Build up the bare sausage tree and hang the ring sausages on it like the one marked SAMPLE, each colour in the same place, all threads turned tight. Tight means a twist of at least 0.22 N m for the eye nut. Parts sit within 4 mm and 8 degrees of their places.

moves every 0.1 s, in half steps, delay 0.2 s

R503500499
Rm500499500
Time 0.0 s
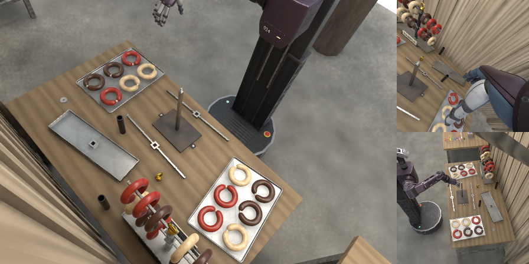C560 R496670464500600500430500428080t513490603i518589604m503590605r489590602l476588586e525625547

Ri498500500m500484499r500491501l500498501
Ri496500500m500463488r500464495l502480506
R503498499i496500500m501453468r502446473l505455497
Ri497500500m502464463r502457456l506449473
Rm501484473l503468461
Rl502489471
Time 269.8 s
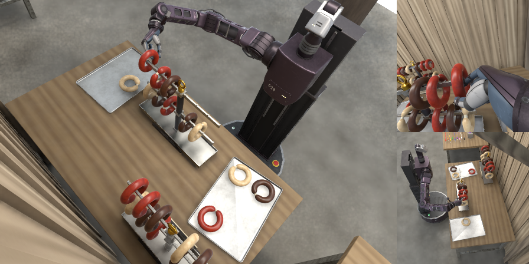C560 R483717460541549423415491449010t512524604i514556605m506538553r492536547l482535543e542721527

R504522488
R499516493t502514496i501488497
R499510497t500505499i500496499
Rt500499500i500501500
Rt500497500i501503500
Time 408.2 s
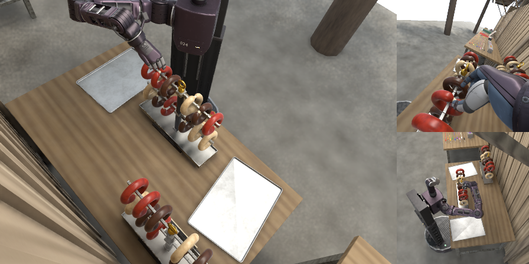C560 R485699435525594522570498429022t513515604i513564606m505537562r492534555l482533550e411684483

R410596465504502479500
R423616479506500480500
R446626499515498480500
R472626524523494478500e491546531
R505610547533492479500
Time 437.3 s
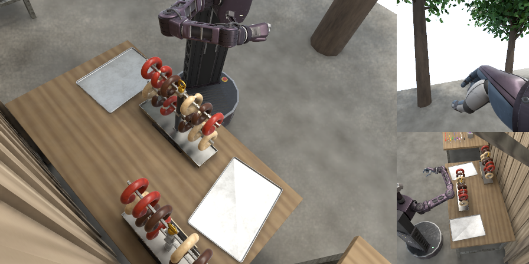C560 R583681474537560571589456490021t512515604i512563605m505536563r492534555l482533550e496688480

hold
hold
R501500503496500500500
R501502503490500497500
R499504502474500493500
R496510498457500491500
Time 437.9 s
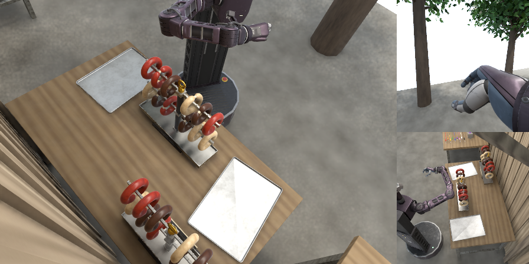C560 R584681474537560571589456490021t512515604i512563605m505536563r492534555l482533550e496688480

R489522495444502487500
R485534490438504484500
R478550482437508483500
R474562476437512483500
R469576468439518482500
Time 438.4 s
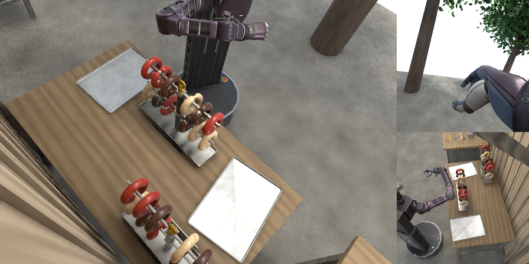C560 R582686472544577546585448505021t512515604i512563605m505536563r492534555l482533550e492688482

R466588462443522480500
R462596456445526481500
R462602451447528480500
R462602447451532482500
R465598446456534484500
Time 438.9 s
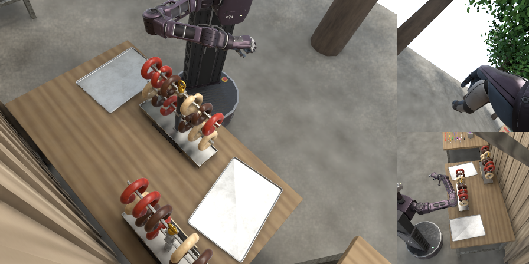C560 R575705462559580498579442520021t512515604i512563605m505536563r492534555l482533550e478698491

R468590448462534487500
R472582450465534489500
R475576449468538492500
R476570447471540496500
R479568444471546499500
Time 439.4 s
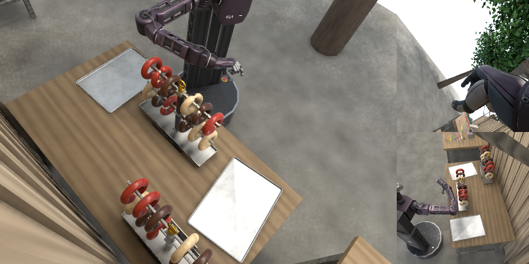C560 R567725450563566460577439521021t512515604i512563605m505536563r492534555l482533550e469709501

R481566441472550501500
R482560439473556504500
R485550438473560509500
R490536441475560514500
R495526444476560517500
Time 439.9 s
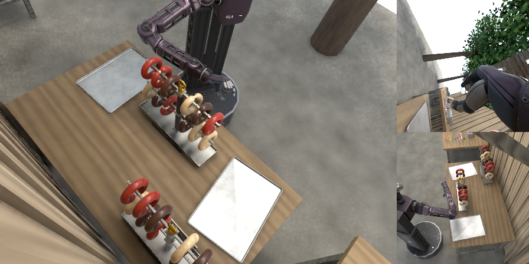C560 R560742433540549423581441504021t512515604i512563605m505536563r492534555l482533550e471727505

R501516446477560522500
R503510450478558525500
R504504453480556530500
R505500455481554533500
R505496460479552536500
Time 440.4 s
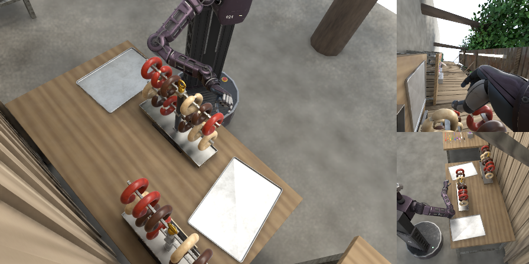C560 R556748419491535407584452474021t512515604i512563605m505536563r492534555l482533550e484740501

R504496462480550539500
R501494462489546544500
R497494462499542545500
R491494464510536546500
R491496469517528542500
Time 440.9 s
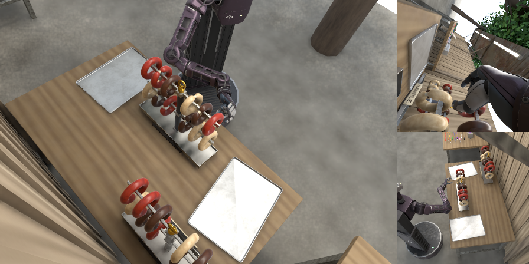C560 R554748409446512417578471445021t512515604i512563605m505536563r492534555l482533550e503748494

R493494478514518530500
R497496489510510516500
R498498499504504506500
hold
R501498503
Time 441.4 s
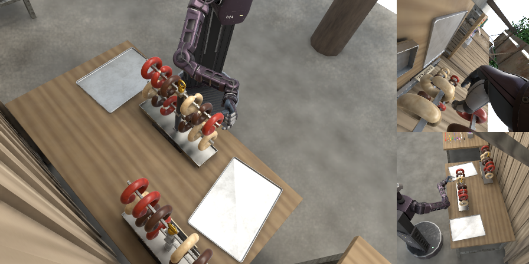C560 R552747402428500431569498428021t512515604i512563605m505536563r492534555l482533550e513745488

hold
hold
R498498495
R494500486499498502500
R489500474498498504500
R483500467496496503500
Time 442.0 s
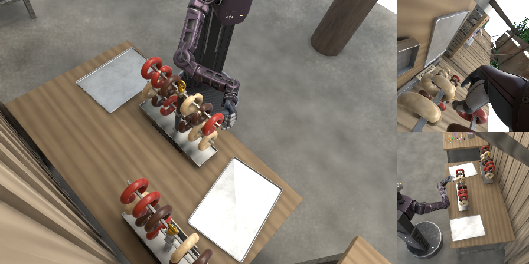C560 R551747402427500431569499427021t512515604i512563605m505536563r492534555l482533550e513745487

R479498467
R477498470499498502500
R479498476
R480498478
R483498485
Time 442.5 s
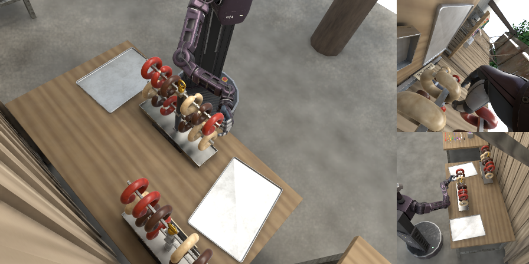C560 R547747394429498430570500429021t512515604i512563605m505536563r492534555l482533550e512743486

R489498490
R495498497
hold
hold
Rt500505500i500496500
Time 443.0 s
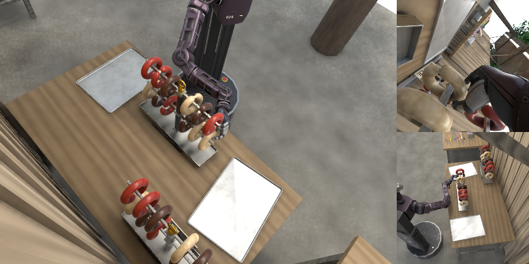C560 R543747391429497430570500429021t512515604i512563605m505536563r492534555l482533550e512741485

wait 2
Rt500504500i500496500
Rt500504500
Ri500496500
Ri500498500
Rt501509498i502491498m500500498r500500498l500500499
